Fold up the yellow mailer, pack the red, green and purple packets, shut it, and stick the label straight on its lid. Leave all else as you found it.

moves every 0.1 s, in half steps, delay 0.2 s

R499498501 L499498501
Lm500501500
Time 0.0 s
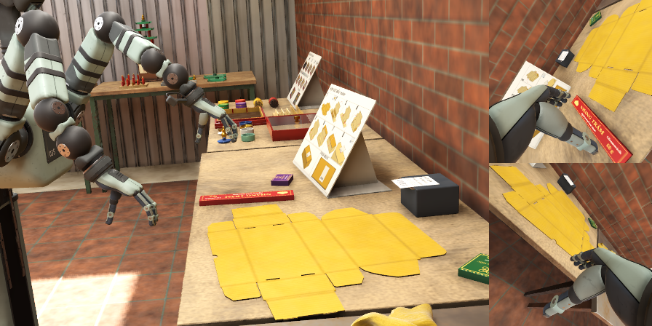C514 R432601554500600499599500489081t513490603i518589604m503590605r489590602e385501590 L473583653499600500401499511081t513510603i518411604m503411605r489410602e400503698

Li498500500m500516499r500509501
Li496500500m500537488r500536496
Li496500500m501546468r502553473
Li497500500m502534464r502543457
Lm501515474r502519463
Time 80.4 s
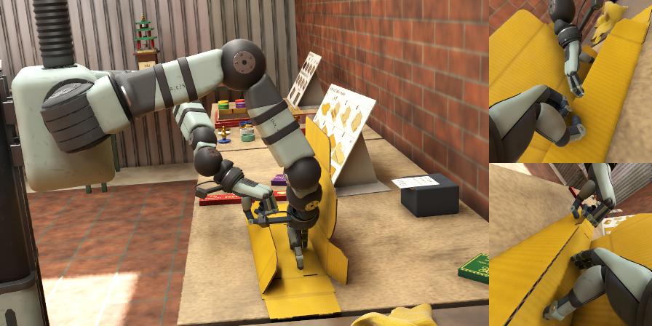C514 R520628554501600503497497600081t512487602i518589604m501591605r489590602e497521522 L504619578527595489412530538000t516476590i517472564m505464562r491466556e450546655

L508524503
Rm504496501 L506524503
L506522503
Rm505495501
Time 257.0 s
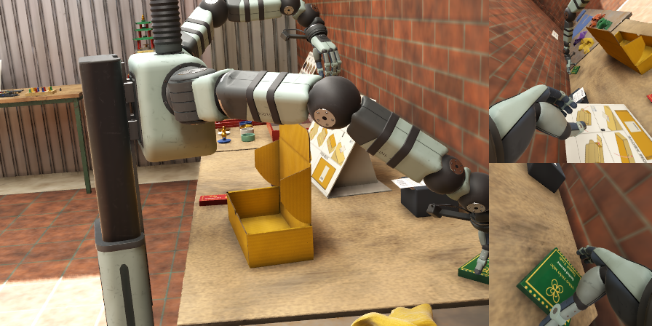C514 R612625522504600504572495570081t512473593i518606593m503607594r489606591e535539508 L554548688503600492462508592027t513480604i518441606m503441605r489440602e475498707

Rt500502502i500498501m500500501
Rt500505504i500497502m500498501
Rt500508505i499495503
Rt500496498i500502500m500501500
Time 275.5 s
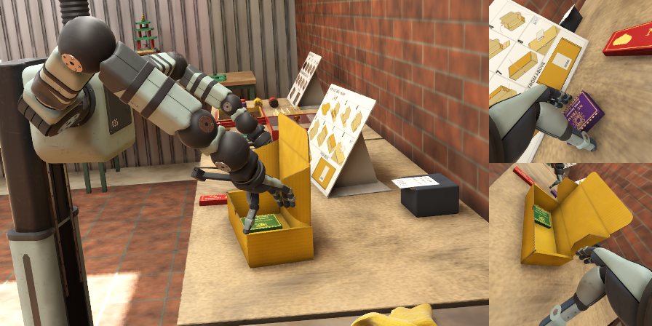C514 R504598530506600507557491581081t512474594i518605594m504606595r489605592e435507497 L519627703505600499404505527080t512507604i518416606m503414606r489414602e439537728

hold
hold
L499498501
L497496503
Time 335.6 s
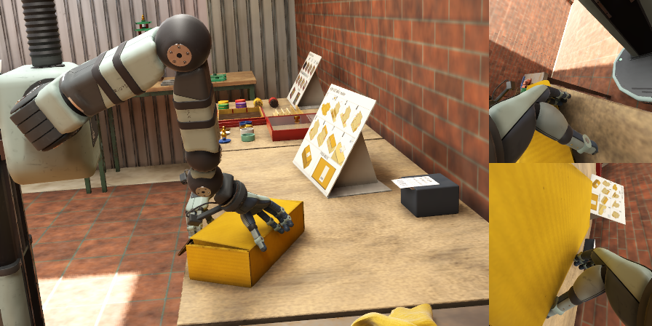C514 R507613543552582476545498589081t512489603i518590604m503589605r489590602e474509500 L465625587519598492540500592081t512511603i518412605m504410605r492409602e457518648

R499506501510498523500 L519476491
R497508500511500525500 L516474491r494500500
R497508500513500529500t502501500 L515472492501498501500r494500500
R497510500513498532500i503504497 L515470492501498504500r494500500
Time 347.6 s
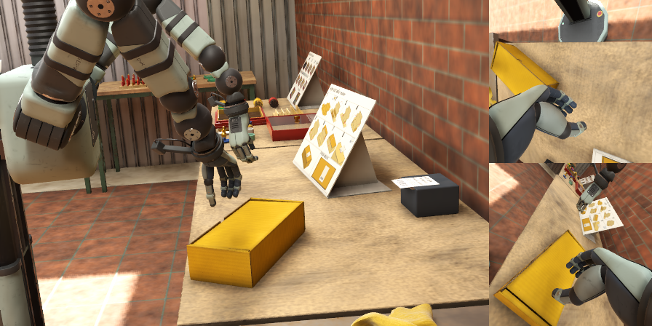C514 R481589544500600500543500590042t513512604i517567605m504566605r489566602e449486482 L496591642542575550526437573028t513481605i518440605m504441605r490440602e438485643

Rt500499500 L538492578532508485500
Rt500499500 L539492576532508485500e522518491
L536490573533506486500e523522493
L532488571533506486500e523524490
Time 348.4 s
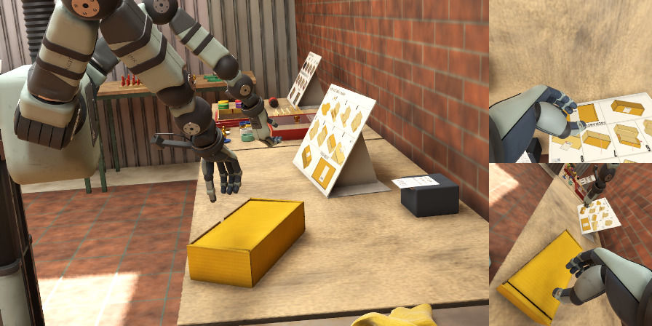C514 R481586540500600500543500590040t513513604i517566605m504566605r489566602e444486479 L515585678562531572514405529025t513480605i518442605m504442605r490442602e446492637

L514488533519504494500
hold
L496498501501500499500
L497498500
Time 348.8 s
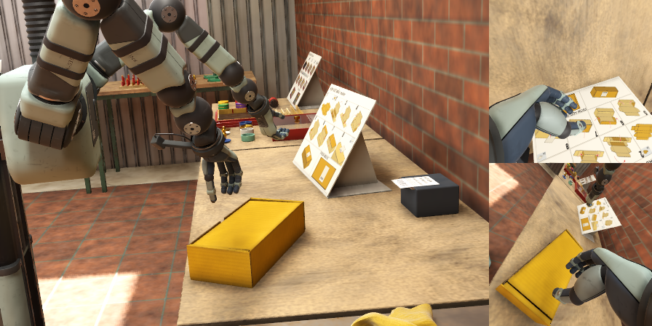C514 R482586541500600500543500590040t513513604i517566605m504566605r489566602e444486479 L520582688567515573510401511025t513480605i518442605m504442605r490442602e450496635

hold
hold
R499498501
R497498503
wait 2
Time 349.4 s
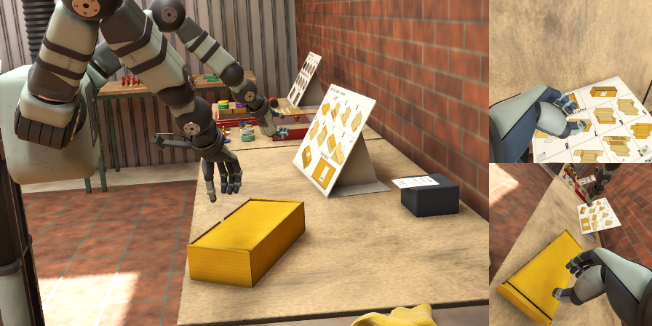C514 R481586541500600500543500590040t513513604i517566605m504566605r489566602e444486479 L520582688567514573509401510025t513480605i518442605m504442605r490442602e450497635

R497498500
hold
B500502497
B499506489
B499512478
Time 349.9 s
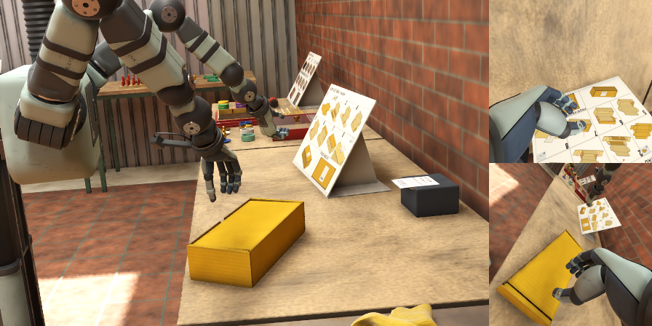C514 R481585541500600500543500590040t513513604i517566605m504566605r489566602e444485479 L520582688567514573509401510025t513480605i518442605m504442605r490442602e450497635

B499519466
B498526456
B498531446
B498535438
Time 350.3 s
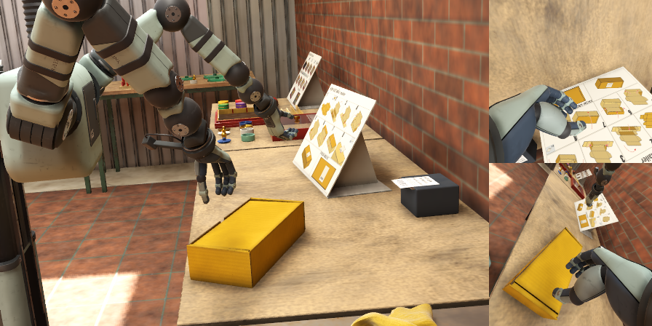C514 R478586539500600500549500587040t513513604i517566605m504566605r489566602e437485480 L526582683571514569510401510025t513480605i518442605m504442605r490442602e453497636

B499538432
B499541428
B498543425
B498543423
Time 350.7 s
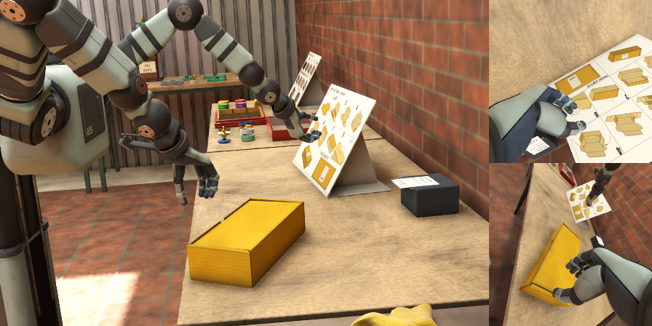C514 R468585537500600500564500577040t513513604i517566605m504566605r489566602e417485486 L542582670583514554512401508025t513480605i518442605m504442605r490442602e462497636

B499542424
B499541428
B498538434
B498535438
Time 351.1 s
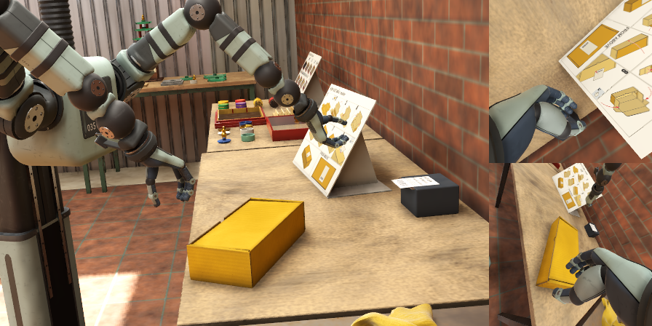C514 R455585536500600500582500557040t513513604i517566605m504566605r489566602e395485499 L560582645594514531513401504025t513480605i518442605m504442605r490442602e473497634

B499530446
B499525456
B499519466
B499512478
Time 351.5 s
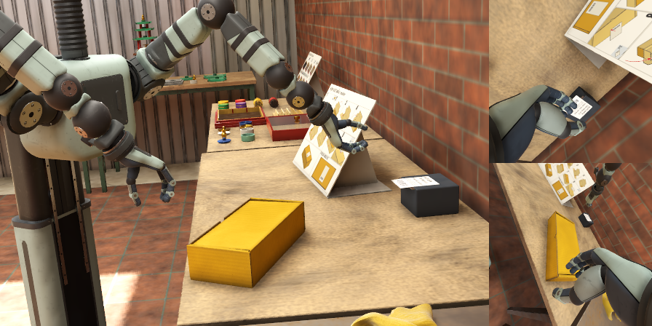C514 R446585538500600500591500542040t513513604i517566605m504566605r489566602e379485513 L569582627598514514514401502025t513480605i518442605m504442605r490442602e481497631

B499506489
hold
hold
hold
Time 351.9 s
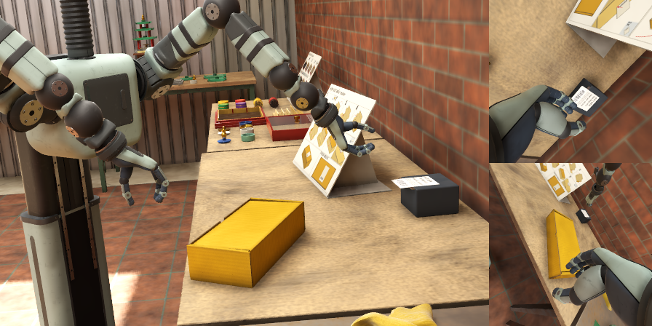C514 R443585539500600500593500537040t513513604i517566605m504566605r489566602e373485519 L571582620599514508514401501025t513480605i518442605m504442605r490442602e484497629

hold
hold
L512536495
L523574487
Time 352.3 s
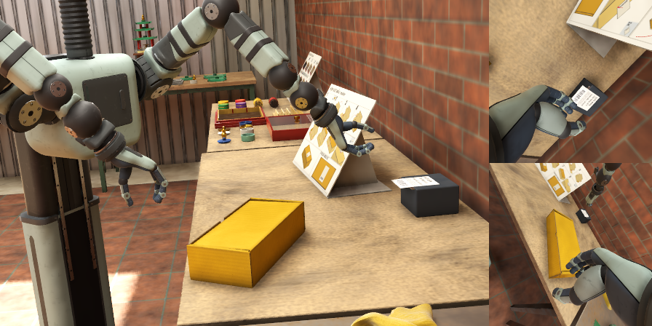C514 R443585539500600500593500537040t513513604i517566605m504566605r489566602e373485519 L571582620599514508514401501025t513480605i518442605m504442605r490442602e484497629

L525590486
L520590487
L510590491
L505584493
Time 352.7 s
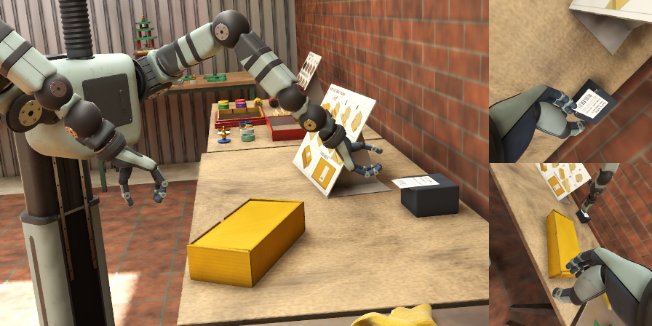C514 R443586539500600500593500537040t513513604i517566605m504566605r489566602e373485519 L576598617599514508514401501025t513480605i518442605m504442605r490442602e490509625

L500548497
L499514501500502500500
hold
hold
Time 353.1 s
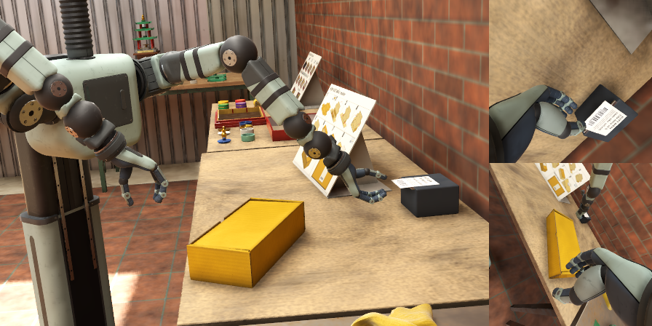C514 R443585539500600500593500537040t513513604i517566605m504566605r489566602e373485519 L577612616599514508514401501025t513480605i518442605m504442605r490442602e493524622

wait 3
L497498500
hold
L499498501
hold
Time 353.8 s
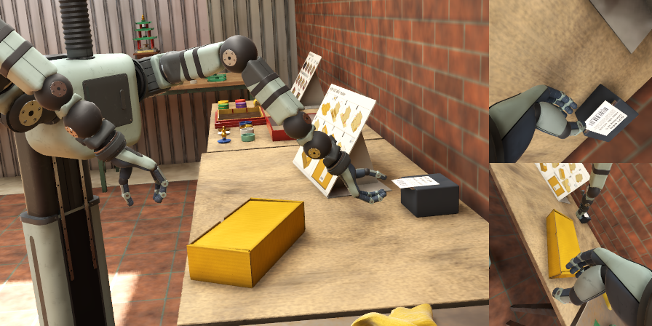C514 R443585539500600500593500537040t513513604i517566605m504566605r489566602e373485519 L577612616599514507514401501025t513480605i518442605m504442605r490442602e493524623

hold
L508498509e509508510
L519500515
L522500518500498500500
L523500517
L521500511
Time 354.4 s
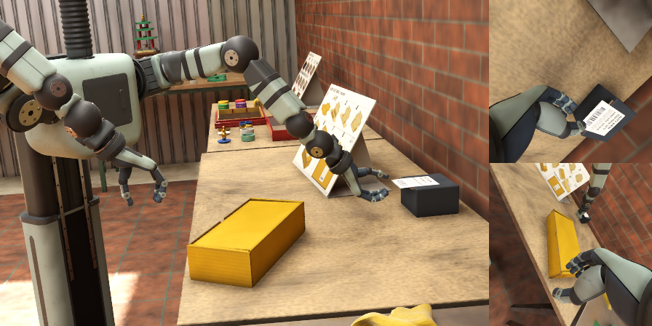C514 R443585539500600500593500537040t513513604i517566605m504566605r489566602e373485519 L579612617599514508514401501025t513480605i518442605m504442605r490442602e495524624

L519498507
L520496504
L520498504
hold
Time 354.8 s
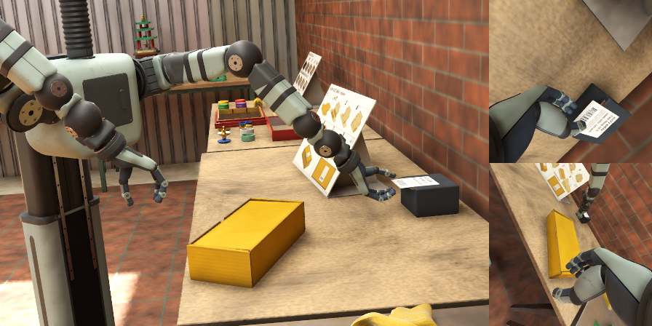C514 R443585539500600500593500537040t513513604i517566605m504566605r489566602e373485519 L584612619599514508514401501025t513480605i518442605m504442605r490442602e496527626

L503498503
L499498501
hold
Lt500498500i500502500m500502500r500501500
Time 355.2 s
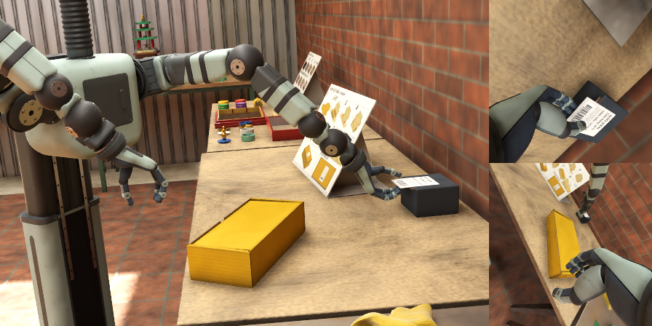C514 R443585539500600500593500537040t513513604i517566605m504566605r489566602e373485519 L587612620599514508514401501025t513480605i518442605m504442605r490442602e497529627

Lt500494500i500506500m500505500r500505500
Lm500505500
Lt500495500i500506500m500505500r500505500
Lt500495500i500506500m500505500r500505500
Lt500495500i500506500m500505500r500505500
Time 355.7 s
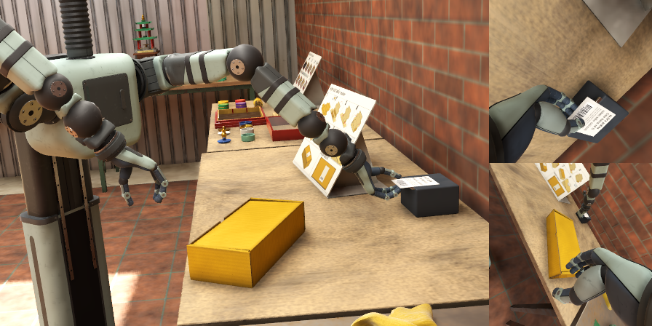C514 R443585539500600500593500537040t513513604i517566605m504566605r489566602e373485519 L587612620599514508514401501015t513474605i518448606m504447605r490446602e497529627

Lt500495500i500506500m500505500r500505500
Lt500494500i500506500m500505500r500505500
Lt500494500m500505500r500505500
Lt500497499i500503499m500501499r500505500
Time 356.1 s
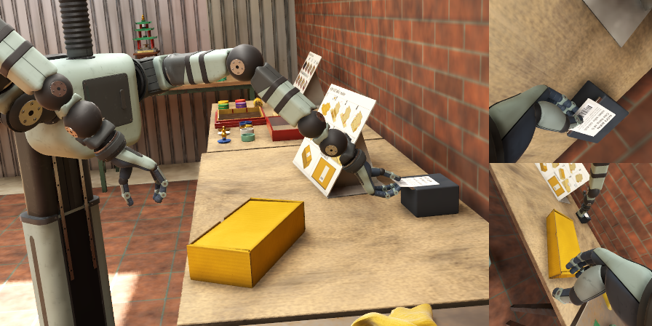C514 R443585539500600500593500537040t513513604i517566605m504566605r489566602e373485519 L587612620599514508514401501003t513469605i518454606m504453606r490452602e497529627

Lt500493497i499506498m500502499r500507500
Lt501488495i499509497m500503498
Lt501486494i499510496m500504498
hold
